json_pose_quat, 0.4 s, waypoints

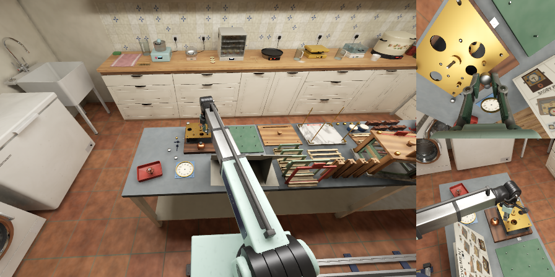R 797 146 148, 0 1 -100, -63 -77 0, 24. Base. Head -2 48. Camera 34 166 900, 67 -3 -74, -4 -100 0
{"arm": {"position": [0.797, 0.146, 0.148], "rotation": [0.003, -0.942, 0.337, 0.002], "gripper": 0.024}, "base": [0.000, 0.000, 0.000], "head": [-0.043, 0.831]}

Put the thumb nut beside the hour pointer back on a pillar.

{"arm": {"position": [0.800, 0.092, 0.128], "rotation": [-0.002, -0.998, 0.063, 0.002], "gripper": 0.000}}
